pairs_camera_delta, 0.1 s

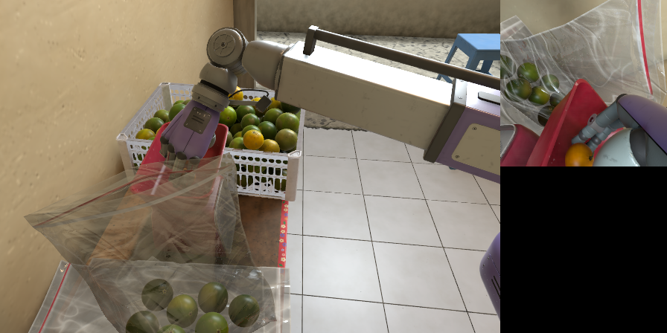R -115 18 666, -33 68 66, -28 59 -75, 27, tips 15 24 122, 24 66 123, 6 67 123, -8 29 69, -17 31 61. Camera 627, 0 -78 -62

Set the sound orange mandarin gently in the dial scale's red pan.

position x=+1 y=+8 z=+6 rotation rx=+0.1 ry=+0.0 rz=+0.1 grip=-15 thumb thumb_x=+1 thumb_y=+7 thumb_z=-2 index index_x=-1 index_y=-4 index_z=-1 middle middle_x=+0 middle_y=-4 middle_z=-1 ring ring_x=+0 ring_y=+0 ring_z=-2 little little_x=+1 little_y=+0 little_z=+1
